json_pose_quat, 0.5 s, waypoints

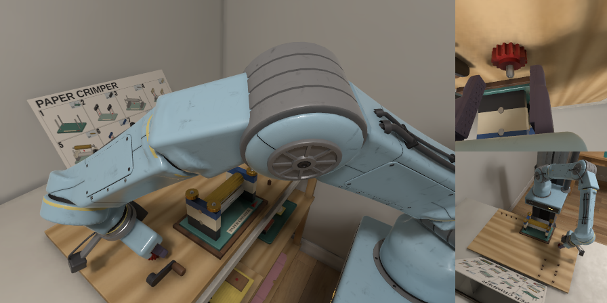R 541 304 853, 0 -42 -91, 100 1 0, 50. Camera 207 479 1277, 50 -69 -52, -81 -59 2
{"arm": {"position": [0.541, 0.304, 0.853], "rotation": [0.154, 0.688, 0.693, -0.152], "gripper": 0.050}}

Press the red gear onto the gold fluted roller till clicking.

{"arm": {"position": [0.539, 0.304, 0.834], "rotation": [0.154, 0.688, 0.693, -0.153]}}
